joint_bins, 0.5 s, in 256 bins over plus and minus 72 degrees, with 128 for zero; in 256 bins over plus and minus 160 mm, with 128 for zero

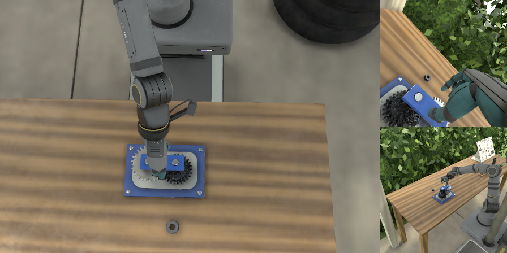R joints 51 21 59 108 -42 29 34, 539 16 151, 0 0 -100, 100 -3 0, 26, tips 13 13 104, 13 66 105, 5 37 62. Torso joints 533. Base. Camera 708 86 1035, -28 -1 -96, -3 100 0

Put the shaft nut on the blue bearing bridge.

82 158 98 93 95 148 176 86 128 126 128 128 129 128 128 128 129 128 128 128 128
